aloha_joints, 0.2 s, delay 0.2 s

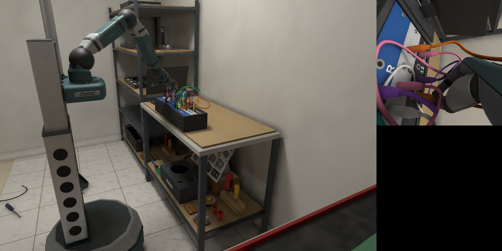R joints -23 49 104 -26 -46, 655 238 944, 53 -25 -81, 52 85 8, 0, tips 9 42 124, 16 56 127, 7 44 68. Torso joints 734. Base. Camera -4 -1337 1339, 40 85 -35, 90 -43 0
[-0.401, 0.862, 1.811, -0.460, -0.805, 0.00, 0.009, 0.042, 0.124, 0.016, 0.056, 0.127, 0.007, 0.044, 0.068, 0.734, 0.000, 0.000, 0.000]

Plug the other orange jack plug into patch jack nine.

[-0.403, 0.853, 1.809, -0.439, -0.806, 0.00, 0.017, 0.059, 0.118, 0.020, 0.032, 0.117, 0.007, 0.044, 0.067, 0.734, 0.000, 0.000, 0.000]
